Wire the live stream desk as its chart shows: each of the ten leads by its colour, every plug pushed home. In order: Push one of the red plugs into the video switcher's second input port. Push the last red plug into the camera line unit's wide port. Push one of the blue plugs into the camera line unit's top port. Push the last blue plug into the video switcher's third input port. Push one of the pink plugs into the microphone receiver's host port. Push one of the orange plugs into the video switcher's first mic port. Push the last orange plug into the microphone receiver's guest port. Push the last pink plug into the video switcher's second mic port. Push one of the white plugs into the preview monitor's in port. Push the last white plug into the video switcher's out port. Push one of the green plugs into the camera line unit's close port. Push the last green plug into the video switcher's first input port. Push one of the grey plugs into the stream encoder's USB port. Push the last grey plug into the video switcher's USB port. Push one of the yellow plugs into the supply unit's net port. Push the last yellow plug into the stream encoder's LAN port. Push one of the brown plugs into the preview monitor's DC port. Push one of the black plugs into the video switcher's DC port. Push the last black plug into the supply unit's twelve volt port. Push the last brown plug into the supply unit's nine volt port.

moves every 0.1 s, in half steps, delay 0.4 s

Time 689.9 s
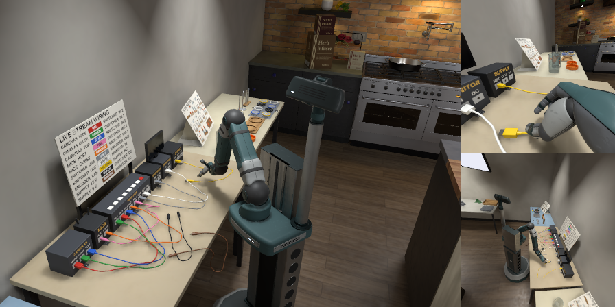C529 R474790708433571522530499595012t515527624i515567625m506543574e517674638

R491444494503500504500t501499500
R486428490503500507500
R486434488
R488450492501500504500
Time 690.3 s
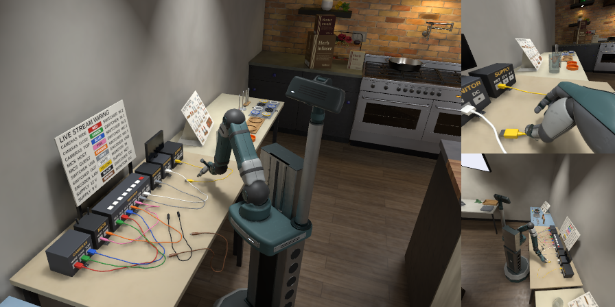C529 R474788708433571522530499595017t514524624i515569625m506543574e518674637

R493474495501500504500
hold
hold
hold
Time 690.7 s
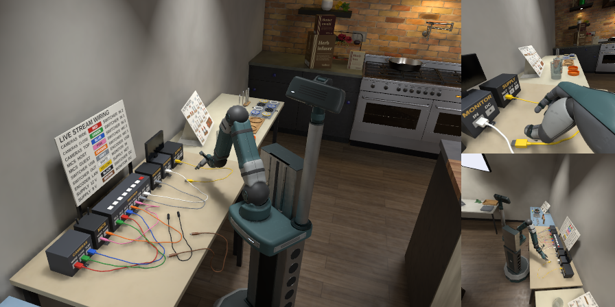C529 R471775706430568523530499595017t515524624i515569625m506543574e521666628

B499500501
B492500506
B478500516
B463499528
B451498537
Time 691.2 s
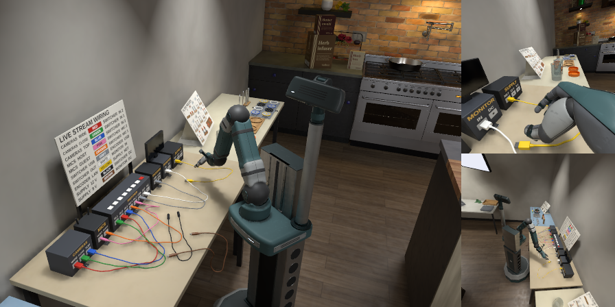C529 R471773706429567523530499595017t515524624i515569625m506543574e521664626

B445498540
R498500500 B444498540
B448498538
B457498531
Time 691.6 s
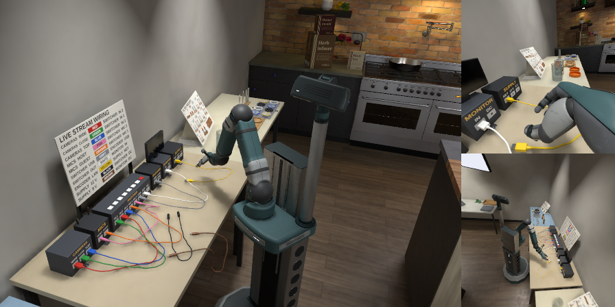C529 R473773707428567520526499596017t515524624i515569625m506543574e527664630

B470499522
B485499510
R500500498
hold
